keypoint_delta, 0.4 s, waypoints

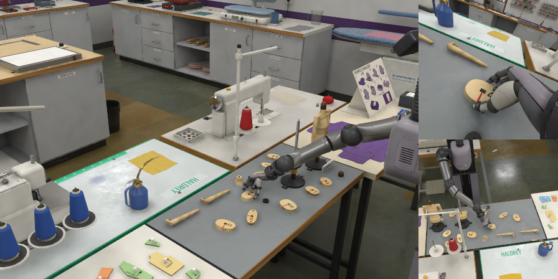R 172 1022 1602, -38 85 -37, -70 0 71, 32, tips 13 8 105, 13 67 105, 5 37 59, -8 34 53. Base. Camera 1795, 0 43 90, 100 0 0

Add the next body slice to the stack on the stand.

R505475503489499511510500489t501522496i502478495m500500497r500500498 B500500500
